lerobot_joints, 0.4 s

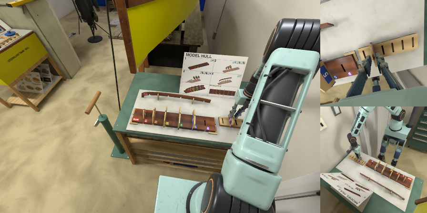R joints 16 49 -11 92 13 40 -33, 524 -215 103, 0 0 -100, 1 -100 0, 18. Torso joints 423. Base. Head 9 52. Camera -5 146 773, 61 10 -78, 15 -99 0
{"j1.pos": 15.6, "j2.pos": 48.8, "j3.pos": -11.1, "j4.pos": 92.3, "j5.pos": 12.6, "j6.pos": 40.2, "j7.pos": -33.0, "grip.pos": 13, "t1.pos": 423.0, "forward.pos": 0.0, "left.pos": 0.0, "turn_left.pos": 0.0, "pan.pos": 8.8, "tilt.pos": 51.5}

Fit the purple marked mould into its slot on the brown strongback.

{"j1.pos": 16.0, "j2.pos": 51.0, "j3.pos": -10.5, "j4.pos": 92.2, "j5.pos": 13.0, "j6.pos": 38.0, "j7.pos": -33.3, "grip.pos": 13, "t1.pos": 423.0, "forward.pos": 0.0, "left.pos": 0.0, "turn_left.pos": 0.0, "pan.pos": 8.8, "tilt.pos": 51.4}
